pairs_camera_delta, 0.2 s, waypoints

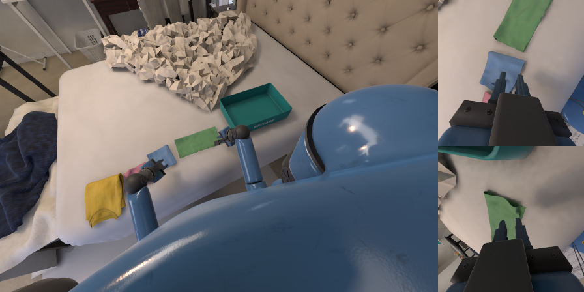R 10 -42 849, -40 7 92, 55 82 18, 21. L -292 94 759, 7 -20 98, 61 78 11, 24. Base. Camera 809, 0 -48 -88

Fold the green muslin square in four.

R: position x=-4 y=-7 z=+2 rotation rx=+0.5 ry=-0.9 rz=-6.8 | L: position x=-28 y=+3 z=-12 rotation rx=-2.5 ry=-0.8 rz=+1.2 grip=+4 | base forward=+0 left=+0 turn_left=+0.0
